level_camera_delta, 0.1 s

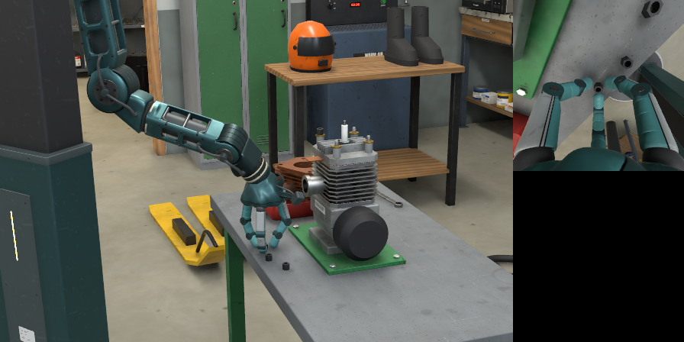R -1 648 1556, 0 100 0, -93 0 -37, 23, tips 0 -20 152, 17 10 153, -17 10 153. Base. Camera 664, -1 30 95, 100 3 0

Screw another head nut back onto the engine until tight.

R500500500500500500489t500504500i496497500m504497500
